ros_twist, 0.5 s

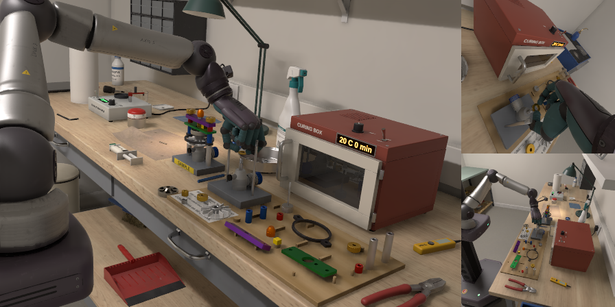R 570 115 112, 0 0 -100, 50 -87 0, 6, tips 18 31 107, 18 61 108, 6 45 64, -10 42 57, -22 41 52. Base. Camera -97 -702 456, 58 75 -31, 80 -59 7

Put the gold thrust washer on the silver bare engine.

twist: {linear: {x: -0.001, y: -0.001, z: -0.015}, angular: {x: -0.01, y: 0.00, z: 0.00}}
gripper: {position: 0.000}
thumb: {thumb_x: 0.000, thumb_y: 0.000, thumb_z: 0.000}
index: {index_x: 0.000, index_y: 0.000, index_z: 0.000}
middle: {middle_x: 0.000, middle_y: 0.000, middle_z: 0.000}
ring: {ring_x: 0.000, ring_y: 0.000, ring_z: 0.000}
little: {little_x: 0.000, little_y: 0.000, little_z: 0.000}
cmd_vel: {linear: {x: 0.000, y: 0.000}, angular: {z: 0.000}}
